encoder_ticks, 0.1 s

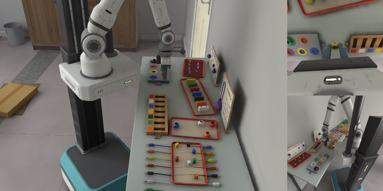R joints -65 25 138 -1 17 11, 210 316 92, 1 -1 -100, 82 -57 1, 26. Torso joints 522. Base. Camera 1222 -523 846, -68 47 -56, 57 82 0
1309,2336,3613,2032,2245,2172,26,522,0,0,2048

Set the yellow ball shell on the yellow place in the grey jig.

1199,2337,3610,2040,2247,2285,21,522,0,0,2048
